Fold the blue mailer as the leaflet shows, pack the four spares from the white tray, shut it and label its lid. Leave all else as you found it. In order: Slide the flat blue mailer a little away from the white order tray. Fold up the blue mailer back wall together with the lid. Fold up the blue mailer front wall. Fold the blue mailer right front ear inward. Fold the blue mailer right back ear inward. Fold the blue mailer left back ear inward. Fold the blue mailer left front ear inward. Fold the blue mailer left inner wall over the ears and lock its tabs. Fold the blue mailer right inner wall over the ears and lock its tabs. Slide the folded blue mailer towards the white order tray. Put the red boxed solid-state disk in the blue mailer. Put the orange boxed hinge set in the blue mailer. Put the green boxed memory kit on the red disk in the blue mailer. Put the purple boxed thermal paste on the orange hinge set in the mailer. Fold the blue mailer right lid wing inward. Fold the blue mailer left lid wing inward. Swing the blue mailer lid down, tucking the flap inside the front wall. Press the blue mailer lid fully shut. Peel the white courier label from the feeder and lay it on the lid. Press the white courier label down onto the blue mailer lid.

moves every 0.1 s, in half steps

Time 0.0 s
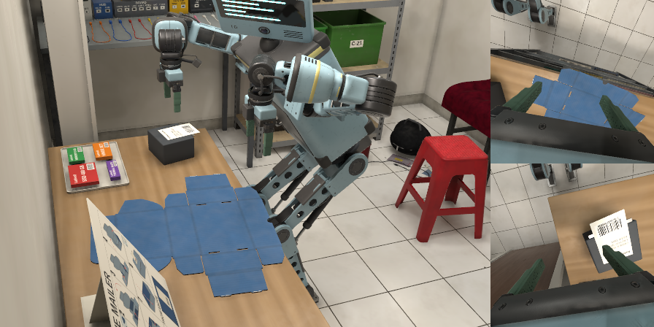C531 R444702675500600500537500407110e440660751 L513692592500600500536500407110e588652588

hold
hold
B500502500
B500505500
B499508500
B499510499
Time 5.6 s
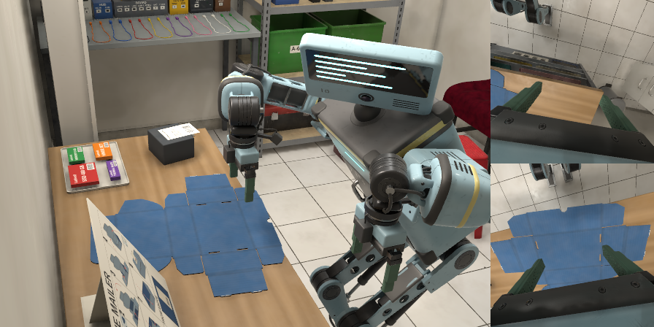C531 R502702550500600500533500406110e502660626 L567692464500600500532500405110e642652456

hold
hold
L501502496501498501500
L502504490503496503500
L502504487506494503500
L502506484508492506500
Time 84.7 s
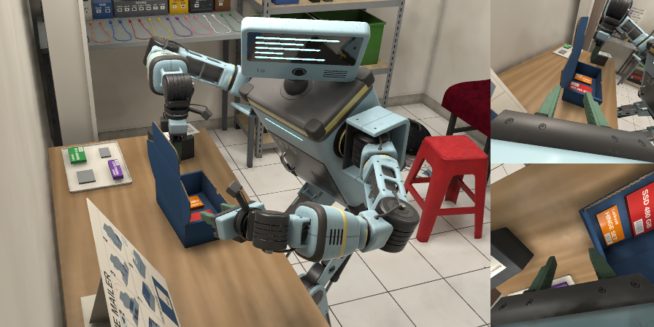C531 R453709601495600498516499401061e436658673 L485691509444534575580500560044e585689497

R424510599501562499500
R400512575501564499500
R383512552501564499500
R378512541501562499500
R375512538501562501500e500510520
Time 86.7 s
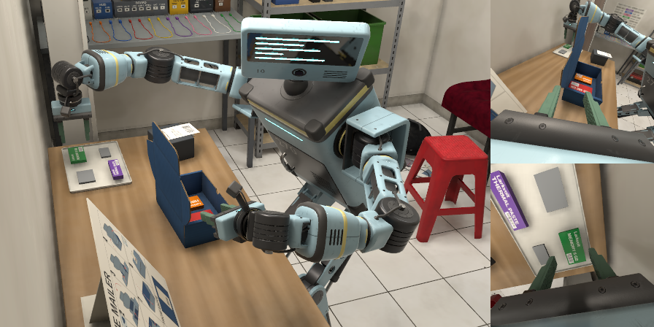C531 R372717632498600504406500467061e432670680 L485691509444534575580500560044e585689497

R497538508
R496556510500496500500
R496562510500496500500
R499554504e500516508
R500538500
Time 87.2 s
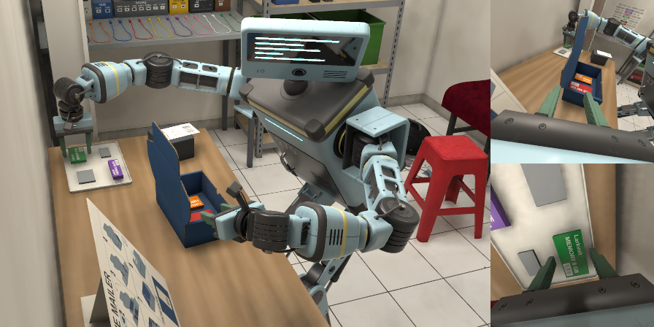C531 R372731634499600504407500464064e431675682 L485691509444534575580500560044e585689497

R500518500
hold
hold
hold
hold
R501504501501500499475
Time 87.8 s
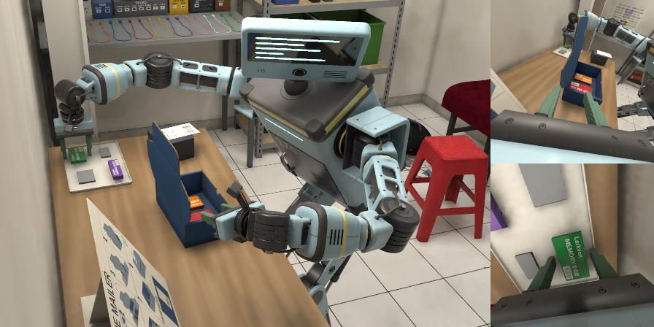C531 R372732634498600503407499464064e431676683 L485691509444534575580500560044e585689497

hold
hold
hold
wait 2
R501470501
R506434500501496499500
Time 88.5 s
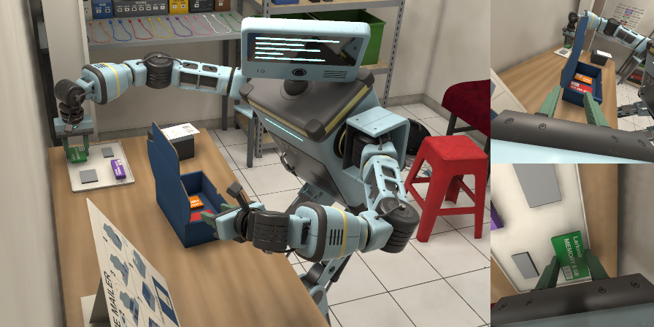C531 R372730634499600504407500464046e431675683 L485691509444534575580500560044e585689497

R530408491500476500500
R560410481500456500500
R588440473500450500500
R607476466500450500500
R619494462500450500500
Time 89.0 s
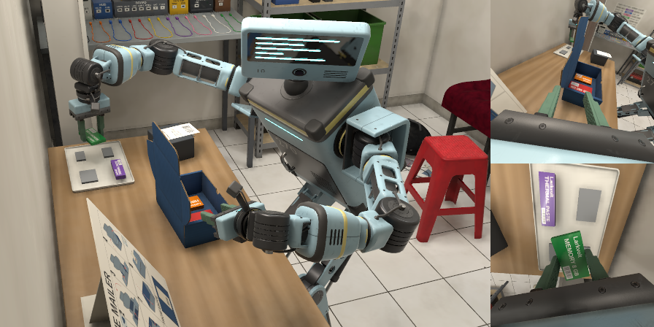C531 R389712629496600503425499434046e434666691 L485691509444534575580500560044e585689497

R628494459500448497500e508488528
R631494457500446497500e506484509
R631494457500444497500e503488497
R632496458501444499500e502488487
R632496458500446500500e502484476
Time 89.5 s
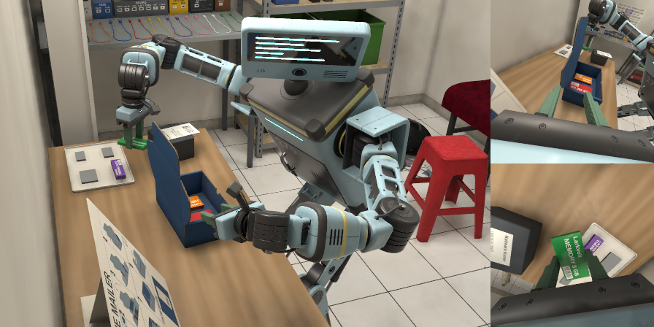C531 R424710618495600501467500406046e435663694 L485691509444534575580500560044e585689497

R631494451499444499500e501482460
R625494442500444497500e501480441
R606496422501446499500e503480411
R581498397501446499500e507486387
R563498378499444499500e516494370
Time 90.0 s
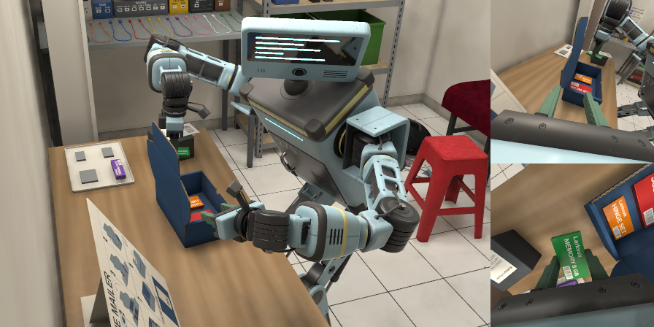C531 R454709599495600500518500402046e436658674 L485691509444534575580500560044e585689497

R553498371499446499500e526498372
R546498369500464500500
R546498369499484501500
R546508372
R541520376
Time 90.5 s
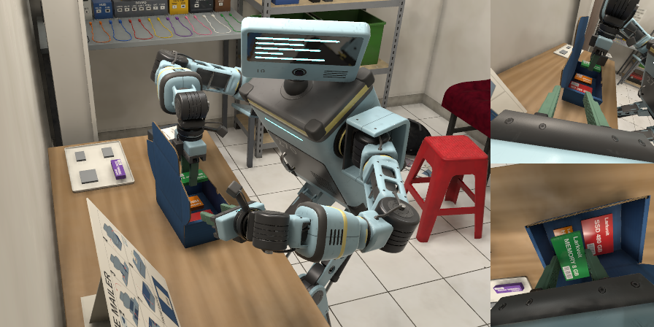C531 R468709565496600499544501410046e448659639 L485691509444534575580500560044e585689497

R530552407
R516588451e519542456
R503594483e499540484
R499576496497502500510
R499546499
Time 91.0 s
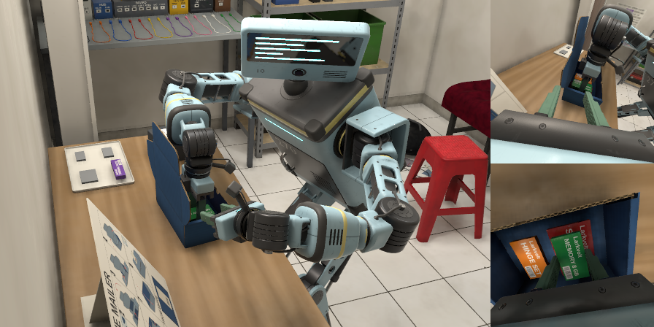C531 R472728552496600498544500410050e453669627 L485691509444534575580500560044e585689497

R500518500500500500500
hold
hold
hold
R499468501
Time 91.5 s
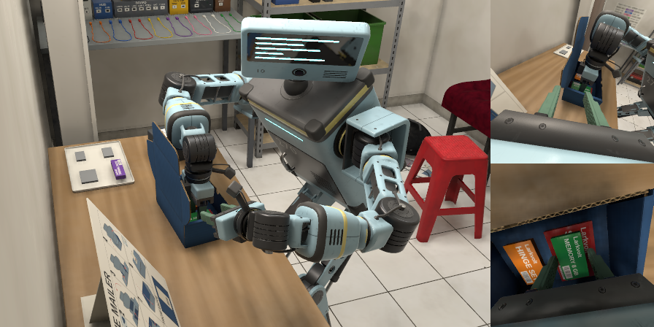C531 R472730552496600498544500410056e453670627 L485691509444534575580500560044e585689497

R499434504
R494406517
R487402538500502500500
R473432573500514500500
R463470603501528499488e449472594
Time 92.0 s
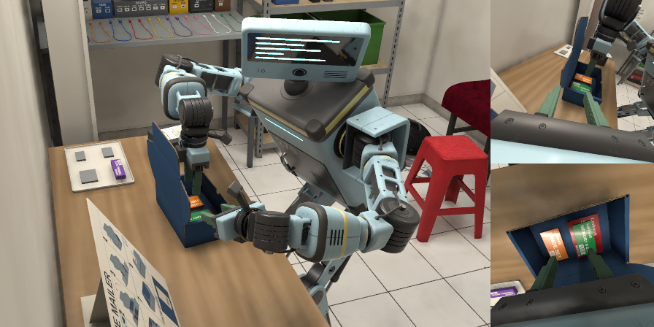C531 R468709563496600498537500407056e450659636 L485691509444534575580500560044e585689497

R457494617501546499500e448478610
R457502622501560499500e455484614
R459504621501568499500e463490614
R456504621501570499500e471494617
R449506617500570500500e478500618
